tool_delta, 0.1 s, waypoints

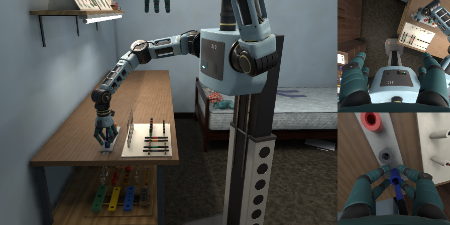R -293 582 1176, 4 100 -1, 96 -4 -29, 14, tips 19 -15 131, 19 15 131, -19 16 131, -19 -15 132. L -41 -5 1007, 0 100 0, -32 0 95, 112, tips 19 66 131, 19 -66 131, -19 -66 131, -19 66 131. Base. Camera 614, 0 35 94, 100 0 0

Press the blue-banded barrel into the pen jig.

R499510408505500499499t500501500i500499500m500498499r500501500 L496498499500500500500 B500499500
